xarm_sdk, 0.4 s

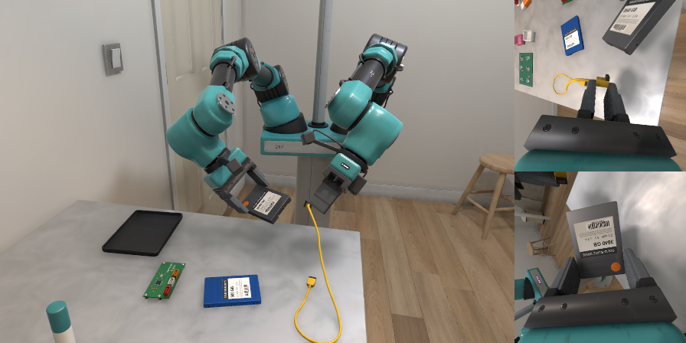R 813 -211 96, -4 67 -74, 66 -54 -52, 69. L 875 -66 112, 34 -57 -75, -84 17 -51, 17. Camera 1545 -139 462, -92 -7 -39, -8 100 0
right.set_servo_cartesian([812.6, -210.7, 95.6, -145.0, -25.2, 34.4])
right.set_gripper_position(626)
left.set_servo_cartesian([874.8, -65.7, 112.2, -145.7, -25.3, -117.4])
left.set_gripper_position(152)

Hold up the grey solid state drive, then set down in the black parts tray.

right.set_servo_cartesian([801.7, -206.2, 102.6, -137.1, -21.0, 27.9])
right.set_gripper_position(538)
left.set_servo_cartesian([870.9, -81.0, 118.9, -133.2, -13.1, -140.4])
left.set_gripper_position(4)
